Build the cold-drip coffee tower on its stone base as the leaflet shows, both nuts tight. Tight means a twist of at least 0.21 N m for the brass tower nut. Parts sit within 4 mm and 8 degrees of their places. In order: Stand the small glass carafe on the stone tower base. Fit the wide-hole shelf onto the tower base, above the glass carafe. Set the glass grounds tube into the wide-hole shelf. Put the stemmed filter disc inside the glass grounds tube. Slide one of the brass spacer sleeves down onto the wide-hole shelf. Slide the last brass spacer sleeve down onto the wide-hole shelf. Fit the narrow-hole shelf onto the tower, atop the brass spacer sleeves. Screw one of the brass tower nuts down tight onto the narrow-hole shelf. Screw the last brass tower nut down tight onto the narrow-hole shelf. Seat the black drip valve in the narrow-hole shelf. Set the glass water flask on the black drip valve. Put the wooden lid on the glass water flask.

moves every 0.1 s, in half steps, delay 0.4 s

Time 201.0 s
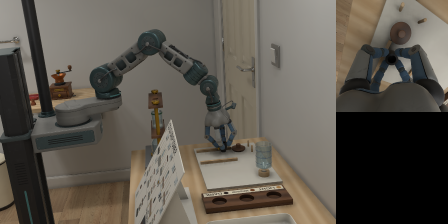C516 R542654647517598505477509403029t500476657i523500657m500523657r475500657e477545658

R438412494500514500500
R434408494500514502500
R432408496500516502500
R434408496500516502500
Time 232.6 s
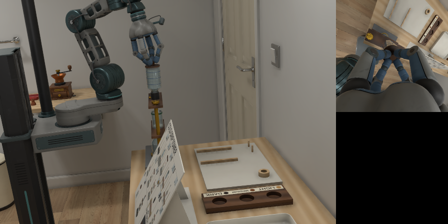C516 R475560643519598489478493403016t500483657i520500658m500518658r486500657e403520683

R498464500i518500500r478500500
R484462502498498496500m500511500
R462458507496498490500
R436456512492498486500
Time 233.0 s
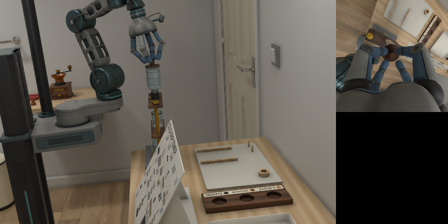C516 R475557643519598489478493403046t500467657i534500657m500532658r470500657e404519683

R412460515490498486500
R412472515492498484500
R428486512501498482500
R442498508509498482500
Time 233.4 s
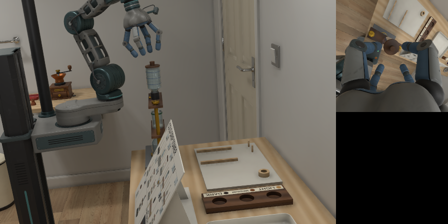C516 R470549643524596487478493403075t500453657i547500658m500547658r453500657e401521682

R448504507512498484500
R450506507510500484500
R454512507506500484500
R468512505502500488500
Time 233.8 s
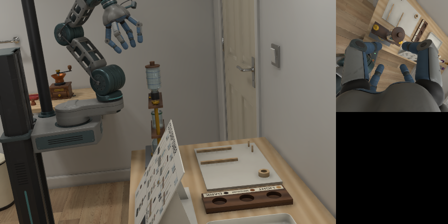C516 R454544646537592485479493403076t500453657i547500658m500547658r453500657e389532686

R486506502500500494500
R498502500
hold
hold
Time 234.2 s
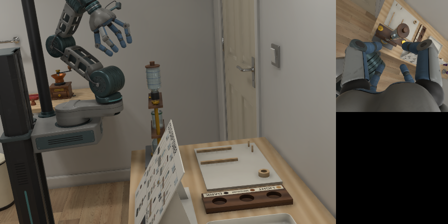C516 R444545648548587491479502402076t500452657i547500658m500547658r453500657e379543681

hold
hold
hold
hold
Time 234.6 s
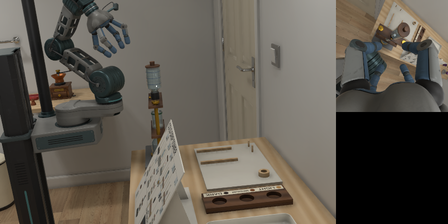C516 R443546648550586491479502402076t500452657i547500658m500547658r453500657e377546680

hold
hold
hold
hold
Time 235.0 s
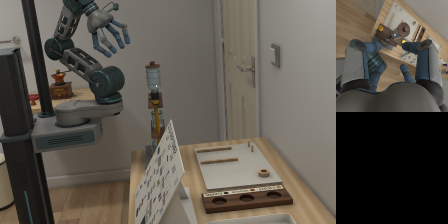C516 R443546648550586491479502402076t500452657i547500658m500547658r453500657e377546680

hold
hold
hold
hold
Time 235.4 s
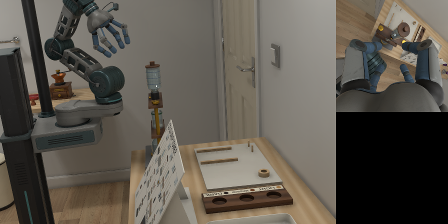C516 R443546648550586491479502402076t500452657i547500658m500547658r453500657e377546680

done
